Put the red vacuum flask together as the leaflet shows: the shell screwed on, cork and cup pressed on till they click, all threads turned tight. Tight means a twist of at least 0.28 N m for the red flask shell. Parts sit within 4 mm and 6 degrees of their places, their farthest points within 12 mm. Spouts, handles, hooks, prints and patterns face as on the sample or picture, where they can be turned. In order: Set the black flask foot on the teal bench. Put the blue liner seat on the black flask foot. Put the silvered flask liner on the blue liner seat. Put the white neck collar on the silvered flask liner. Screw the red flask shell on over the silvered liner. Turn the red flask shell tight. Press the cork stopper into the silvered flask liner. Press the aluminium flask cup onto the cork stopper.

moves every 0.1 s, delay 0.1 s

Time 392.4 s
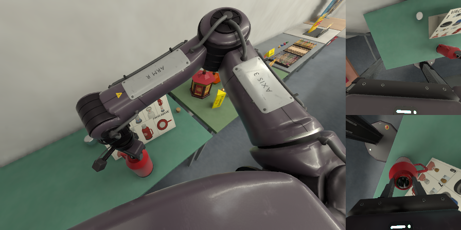C551 R461617290500600500416500555046e525522317 L366553262500600500595500531110e408487199 E482552

R502505500500550500500e498504501
R502504500500548500500e498501500
R502504500500540500500e498502500
R502504500500529500500e498506501
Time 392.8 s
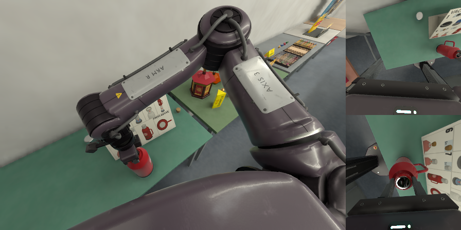C551 R461618290500600500470500595046e525522317 L366553262500600500595500531110e408487199 E482552

R502504500500516500500
hold
hold
R502502500
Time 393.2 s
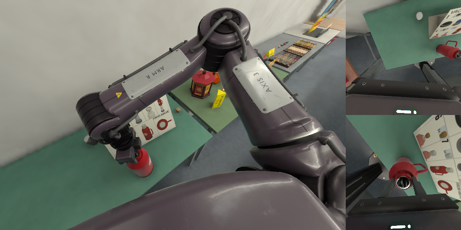C551 R461617290500600500483500599046e525523317 L366553262500600500595500531110e408487199 E482552

R502500500500500500515
hold
hold
hold
hold
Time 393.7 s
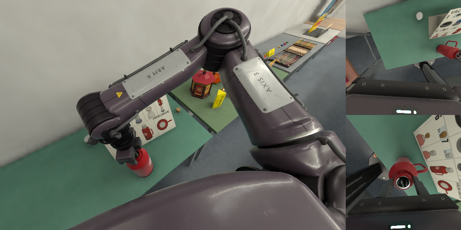C551 R462618290500600500483500599061e526523317 L366553262500600500595500531110e408487199 E482552

hold
hold
R501499499500494500500
R501499499500486500500
R501500499501477500500
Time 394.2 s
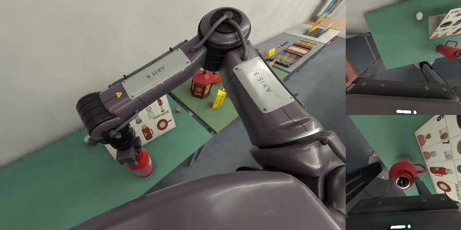C551 R462617289500600500473500596061e525522317 L366553262500600500595500531110e408487198 E482552

R502500499501472500500
R502499500500475500500
R501500500500482500500
R501500500500490500500
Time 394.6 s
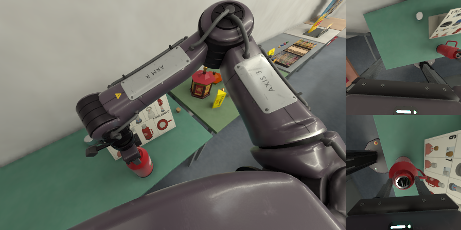C551 R462617290500600500441500581061e525520316 L366553262500600500595500531110e408487199 E482552

hold
hold
R502499499500500501460
R502499499500500501460
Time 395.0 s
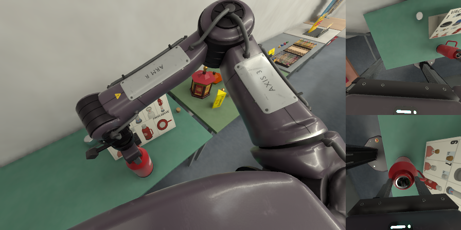C551 R462617290500600500438500579061e525520316 L366553262500600500595500531110e408487199 E482552

R501500499500501500460
hold
R501500499500500500460
R501500500500500500460
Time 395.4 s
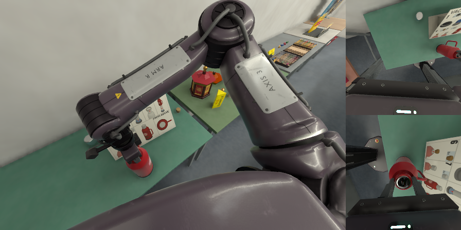C551 R462617290500600500439500579046e525520316 L366553262500600500595500531110e408487199 E482552

R501500500500500500490
R502500500501500501490
R502500499501500501490e499497498
hold
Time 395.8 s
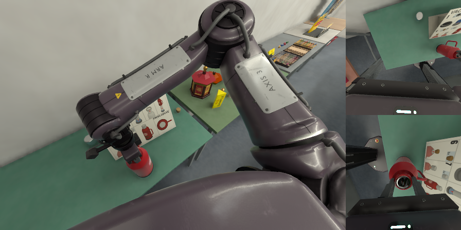C551 R462617289500600500439500579046e525519316 L366553262500600500595500531110e408487199 E482552

hold
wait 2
R502503500
R502506500
R502509500
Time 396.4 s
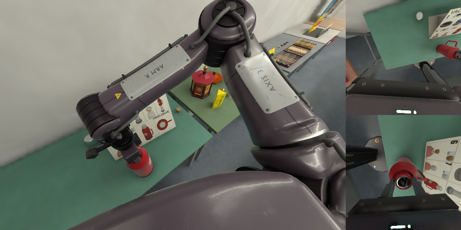C551 R461618290500600500439500579046e525519316 L366553262500600500595500531110e408487199 E482552

R502512500500501500500
R502512500500509500500
R502512500500519500500
R502512500500532500500
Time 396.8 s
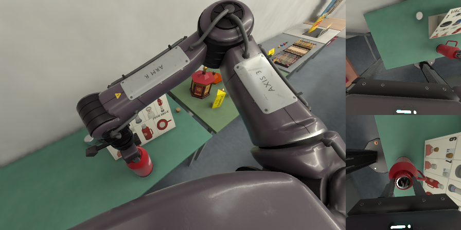C551 R461618290500600500451500587046e524521317 L366553262500600500595500531110e407487200 E482552

R502512500500542500500e498517506
R502512500500545500500e497511503
R502512500500544500500e497504500
R502512500500537500500e497506501
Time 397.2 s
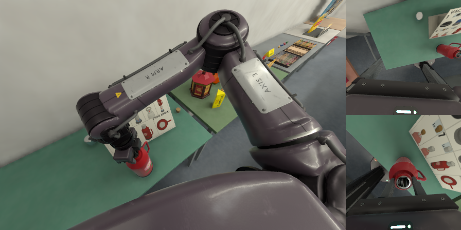C551 R461618290500600500519500598046e524523318 L366553262500600500595500531110e407487200 E482552

R502512500500528500500e498510503
R502512500500516500500
hold
hold
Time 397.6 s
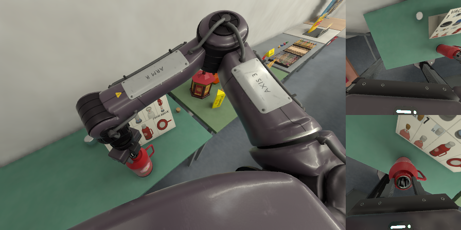C551 R461618290500600500535500594046e525524318 L366553262500600500595500531110e407487200 E482552

R503509500
R503506500500503500500
R503503500
R503501499500502500520
R503500499
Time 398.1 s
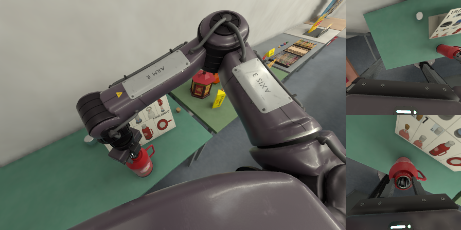C551 R461618290500600500537500593046e526524318 L366553262500600500595500531110e408487199 E482552

hold
hold
hold
hold
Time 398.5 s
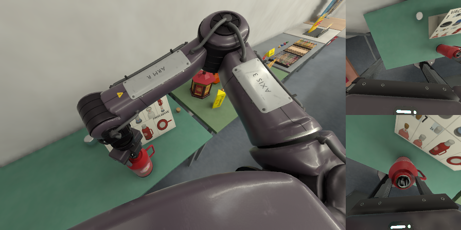C551 R462618290500600500537500593066e526524318 L366553262500600500595500531110e408487199 E482552

hold
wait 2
R503493501
R506486504
R512480511501499502500e519479498
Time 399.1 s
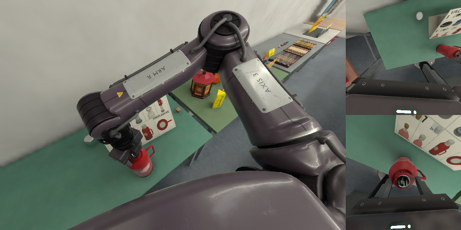C551 R462616290500600500538500593066e528522318 L366553262500600500595500531110e408487198 E482552

R519477519502498503492e531473498
R526481529502497504500e541483503
R531489537501497504500e548495507
R533498542501497504500e549502506
